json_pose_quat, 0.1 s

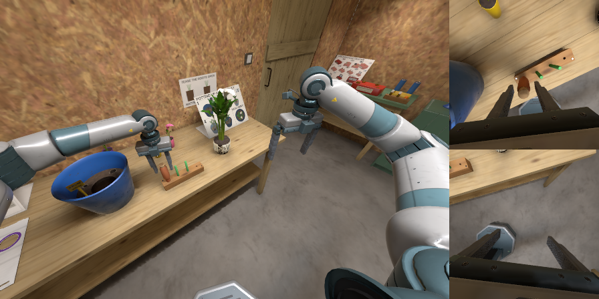R 490 -351 283, 0 0 -100, 0 -100 0, 128. L 663 153 134, 0 0 -100, 7 -100 0, 57. Base. Camera 138 -21 676, 73 -17 -67, -23 -97 0
{"right": {"position": [0.490, -0.351, 0.283], "rotation": [0.001, -1.000, 0.000, 0.001], "gripper": 0.128}, "left": {"position": [0.663, 0.153, 0.134], "rotation": [0.000, -0.999, -0.033, 0.000], "gripper": 0.057}, "base": [0.000, 0.000, 0.000]}

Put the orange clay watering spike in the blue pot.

{"left": {"position": [0.663, 0.155, 0.134], "gripper": 0.017}}
